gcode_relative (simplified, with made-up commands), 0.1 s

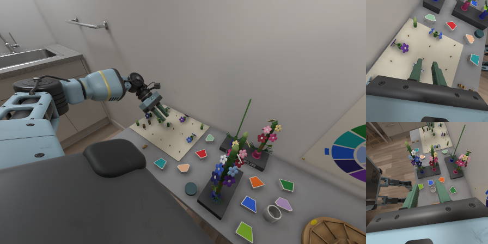R 463 -91 329, -8 67 -73, 99 12 0, 42. L 490 492 80, 25 -63 -73, -93 -37 0, 25. Base. Head 44 42. Camera 177 58 522, 53 52 -67, 70 -71 0

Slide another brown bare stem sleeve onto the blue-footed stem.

T2 G91 G1 X-9.2 Y20.6 Z-1.8 A-0.1 B-0.1 C0.9 S25.4
